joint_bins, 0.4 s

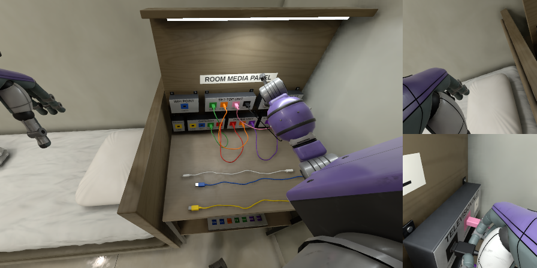R joints 35 43 10 94 -4 -92 103, 478 -592 995, 50 -20 -84, -32 -95 4, 6, tips 19 32 108, 18 61 110, 7 45 63, -10 43 56. L joints 98 45 -50 122 63 -108 61, 467 153 1188, 0 0 -100, -100 0 0, 96, tips 15 12 123, 21 -106 124, 4 -106 125, -13 -107 122. Torso joints 483. Base. Head -27 46. Camera 130 -36 1376, 62 -31 -72, -45 -89 0

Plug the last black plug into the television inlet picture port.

130 128 121 126 120 128 129 0 128 128 128 128 128 127 128 128 128 128 128 128 128 128 128 128 128 128 128 255 128 128 128 128 128 128 128 128 128 128 128 128 128 128 128 128 128 128
